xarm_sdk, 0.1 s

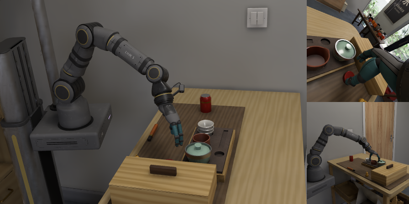R 497 -294 114, 4 2 -100, 32 -95 0, 66, tips 13 0 104, 18 78 105, 3 78 105. Base. Camera 576 -1406 767, -12 90 -42, 99 9 -8
arm.set_servo_cartesian([497.2, -293.9, 114.0, -179.9, -2.5, 18.8])
arm.set_gripper_position(691)
arm.move_thumb(12.7, 0.2, 104.4)
arm.move_index(17.8, 78.3, 105.3)
arm.move_middle(3.5, 78.3, 105.4)
base.move(0.0, 0.0, 0.0)

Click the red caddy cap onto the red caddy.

arm.set_servo_cartesian([472.1, -310.6, 82.1, -180.0, -0.1, 12.6])
arm.set_gripper_position(696)
arm.move_thumb(12.8, -0.2, 104.4)
arm.move_index(17.8, 78.5, 105.3)
arm.move_middle(3.5, 78.5, 105.4)
base.move(-0.1, 0.0, 0.0)
